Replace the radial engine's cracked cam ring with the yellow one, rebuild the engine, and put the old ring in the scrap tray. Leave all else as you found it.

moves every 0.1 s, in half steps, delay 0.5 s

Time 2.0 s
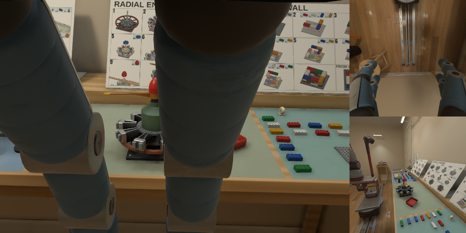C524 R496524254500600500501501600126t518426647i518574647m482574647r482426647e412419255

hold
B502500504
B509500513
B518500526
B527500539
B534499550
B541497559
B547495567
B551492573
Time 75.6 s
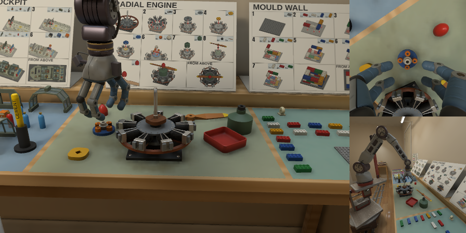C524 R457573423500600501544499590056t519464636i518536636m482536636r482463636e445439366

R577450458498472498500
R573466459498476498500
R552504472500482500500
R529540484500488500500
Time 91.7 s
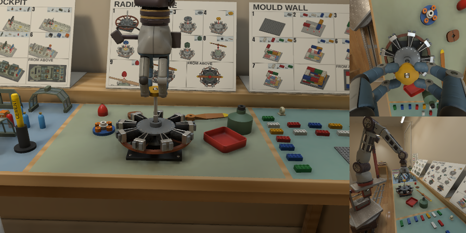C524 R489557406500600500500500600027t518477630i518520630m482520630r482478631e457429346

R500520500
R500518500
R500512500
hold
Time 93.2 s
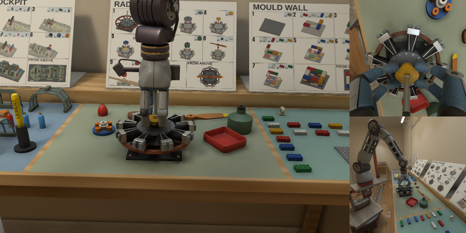C524 R489573406500600500500500600029t518476629i518521630m482521630r482477631e462436355

Rt500498502
hold
hold
hold
R500498500
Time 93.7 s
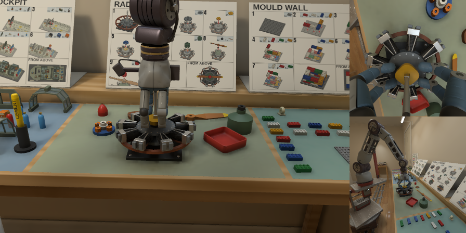C524 R489573406500600500500500600046t518468631i518530631m482530631r482468631e462436355

R500496500
R500496500
R500494500
R500484500
R500470500
R500448500
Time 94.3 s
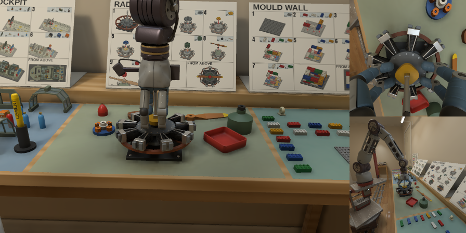C524 R489573406500600500500500600052t518466633i518534633m482534633r482466634e462436355

R500422500
R500408500500502500500
R498412502500504500500
R483438509500510500500
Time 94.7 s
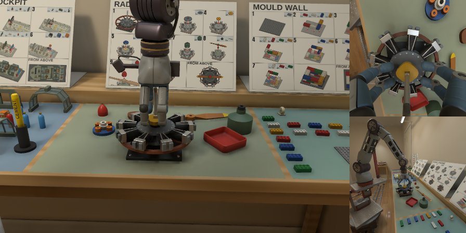C524 R489570406500600500500500600052t518466633i518534633m482534633r482466634e461435354

R458474523500518500500
R436512535498524500500
R425536542498528500500
R421550544500532502500
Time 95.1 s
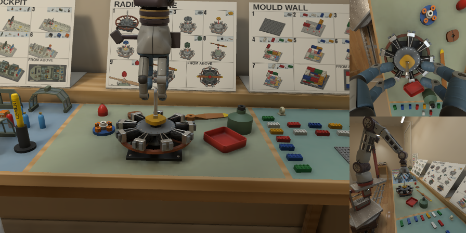C524 R489554406500600500501500600052t518466633i518534633m482534633r482466634e457429345

R419556544502534502500
R423560542502532500500
R427560539500530500500
R440552532500526502500
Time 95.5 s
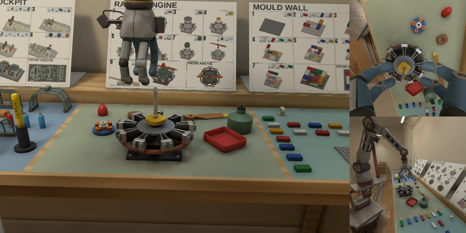C524 R479550411501600500516500599052t518466633i518534633m482534633r482466634e452427344

R458536525502520502500
R475520514502512500500
R488510505
hold
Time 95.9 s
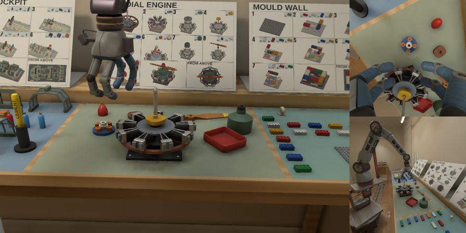C524 R462563421501600500539500592052t518466633i518534633m482534633r482466634e447432355

R502500500500500502500
hold
R500500500
hold
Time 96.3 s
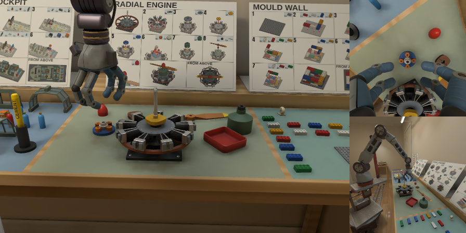C524 R454569425501600500550500586052t518466633i518534633m482534633r482466634e443437363

hold
hold
R500514498
R500532498
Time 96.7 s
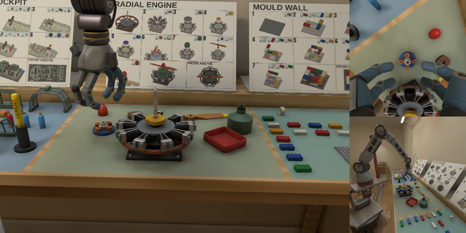C524 R454570425500600500551500586052t518466633i518534633m482534633r482466634e443437363

R500552498
R500564498
R500566500
R500558500
R500542500
R500528498
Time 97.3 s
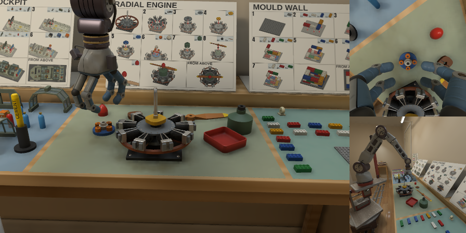C524 R454573425500600500550500586052t518466633i518534633m482534633r482466634e444438365

R500512500
R500504500
hold
hold
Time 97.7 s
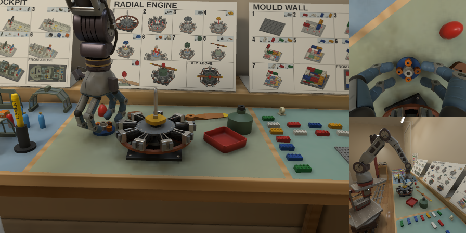C524 R454586425500600500550500586052t518466633i518534633m482534633r482466634e445446373

Rt500504497i500497497m500497497r500504497
Rt500506497i500495497m500495497r500505497
Rr500505498
Rt500498502i500501500m500499500r500504500
Rt500497502i500499500m500499500r500501500
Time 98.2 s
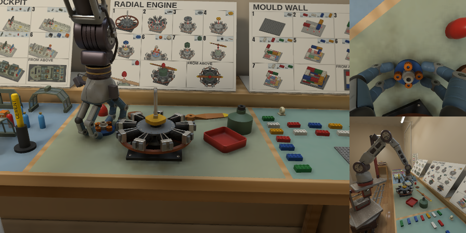C524 R454589425500600500550500586052t518466633i518534633m482534633r482466633e445447375

Rt500501500i500494498m500495498r500504498
Rt500505499i500490497m500490497r500509497
Rt500507498i500488496m500488496r500511496
R500494500r500511496
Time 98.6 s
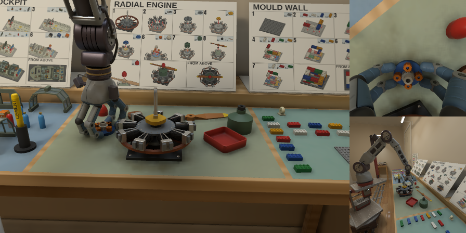C524 R453590425500600500550500586045t518470631i518531631m482531631r482470631e445448375

R500486500
R500470500m500490497
R500452500
R500446500
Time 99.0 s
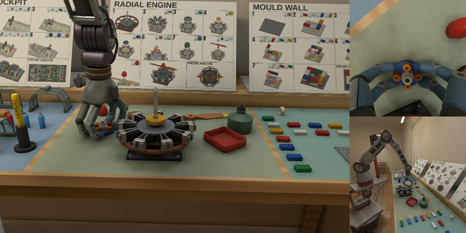C524 R454590425500600500550500586044t518469632i518529630m482529630r482470630e445448375

R500456500
R500470500
hold
hold
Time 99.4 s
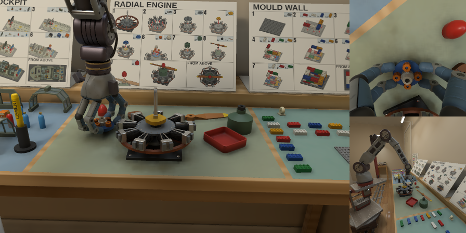C524 R454585425500600500550500586044t518469632i518529630m482529630r482470630e445446373

hold
R508484497500502500500
R517466491500506500500
R537444479500510500500
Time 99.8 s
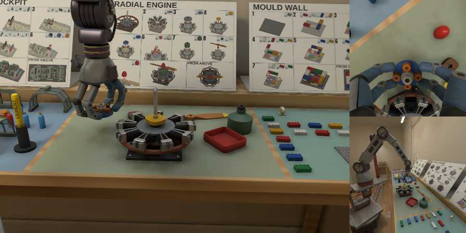C524 R454577425500600500550500586044t518469632i518529630m482529630r482470630e444440367

R554434470500512500500
R568428465500514500500
R573430462498516500500
R577434458498516500500
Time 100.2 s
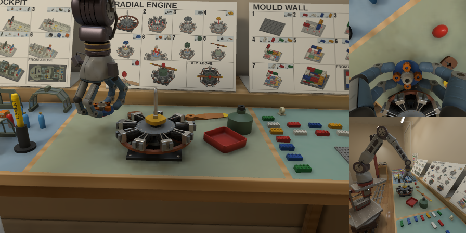C524 R455575424500600500551500586044t518469632i518529630m482529630r482470630e444440366

R577440458500516498500
R577450458500514498500
R573464461498512500500
R554494472498510500500
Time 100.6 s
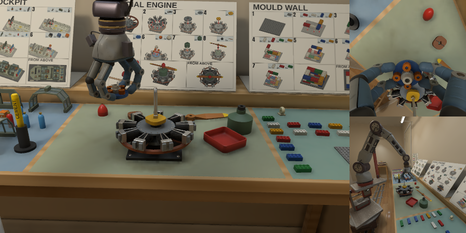C524 R467560418500600501560500580044t518469632i518529630m482529630r482470630e448432355

R531520484500508498500
R514532493
R504528498
R498524502
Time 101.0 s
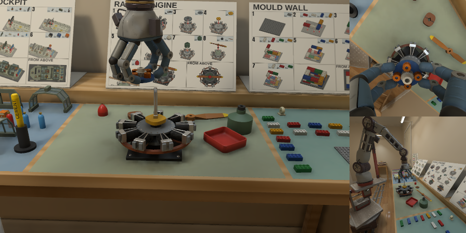C524 R483548409500600501568500573044t518469632i518529630m482529630r482470630e452427343

R498520502
R500512500
hold
hold
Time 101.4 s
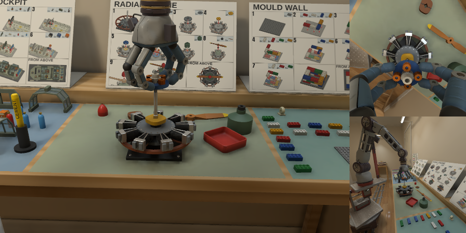C524 R489552405500600500571500570044t518469632i518529630m482529630r482470630e456427342

hold
R500504500
R500510500
R500512500
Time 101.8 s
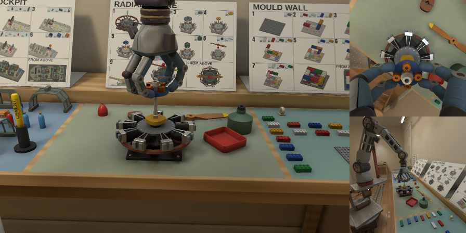C524 R489556405500600500571500570044t518469632i518529630m482529630r482470630e457428345

R500510500
R500506500
hold
hold
R500514500
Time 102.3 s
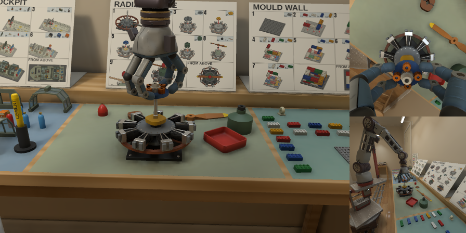C524 R489557405500600500571499570044t518469632i518529630m482529630r482470630e457429345

R498528498
R500540500
R500542500
R500538500
